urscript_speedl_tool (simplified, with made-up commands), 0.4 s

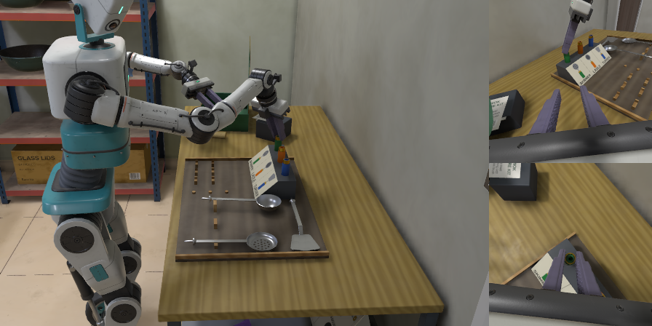R 138 658 1535, 29 90 34, 76 0 -65, 21. L -76 633 1711, 68 43 -59, -65 -1 -76, 39. Base. Camera 794, 1 45 89, 100 -2 0

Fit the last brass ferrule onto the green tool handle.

right: speedl(in_tool([-0.001, 0.001, -0.001, 0.00, 0.01, 0.00]), a=5)
right: rq_move(184)
left: speedl(in_tool([0.000, 0.000, 0.000, 0.00, 0.00, 0.00]), a=5)
left: rq_move(177)
set_base([0.000, 0.000, 0.000])
